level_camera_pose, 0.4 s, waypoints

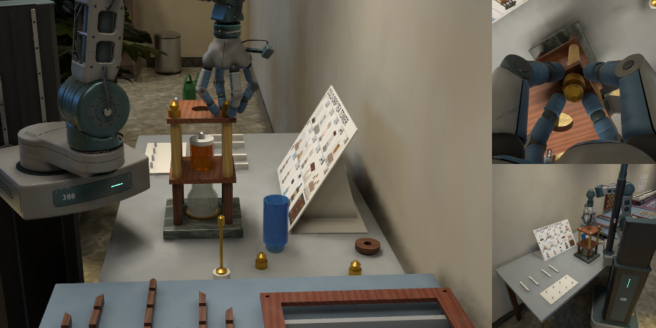R -40 422 1488, 0 100 0, -94 0 -34, 38, tips 0 -28 158, 29 0 157, 0 28 157, -29 0 157. Base. Camera 1459, 0 35 94, 100 0 0
R490605622500600500406500466038t500500500i500500500m500500500r500500500 B500500500

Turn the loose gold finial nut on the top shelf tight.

R490605622500600500405500470026t500505500i495500500m500495500r505500500 B501500500
